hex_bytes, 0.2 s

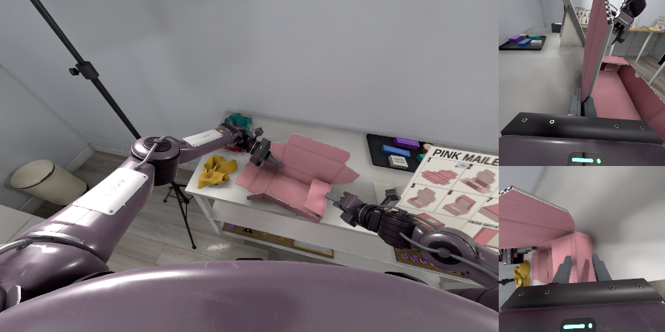R 292 544 241, -24 71 66, 72 59 -38, 38. L 129 548 400, 85 31 -43, -45 0 -89, 3. Base. Head 0 54. Camera 611, 0 81 58, 100 0 0

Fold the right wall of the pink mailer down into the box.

7FF7E68505B085D6C3A3E8038067FD800800800FFF800800800800800
